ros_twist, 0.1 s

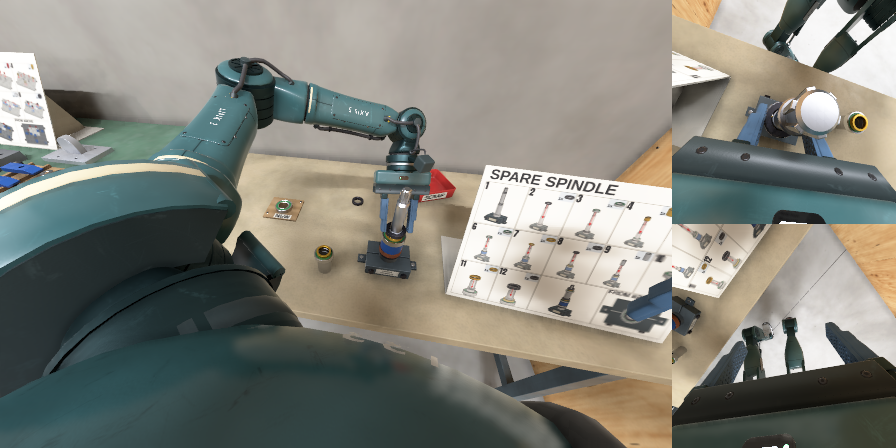R 387 -155 274, 0 0 -100, 0 -100 0, 110. L 420 211 142, -41 -38 -83, -68 74 0, 47. Base. Head 46 46. Camera 85 58 505, 48 50 -72, 72 -69 0

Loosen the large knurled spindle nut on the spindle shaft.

right_twist: {linear: {x: 0.000, y: 0.000, z: 0.000}, angular: {x: 0.00, y: 0.00, z: 0.00}}
right_gripper: {position: 0.110}
left_twist: {linear: {x: 0.002, y: 0.001, z: 0.001}, angular: {x: 0.00, y: 0.00, z: 2.21}}
left_gripper: {position: 0.037}
cmd_vel: {linear: {x: 0.000, y: 0.000}, angular: {z: 0.00}}
head: {pan: 0.00, tilt: 0.00}
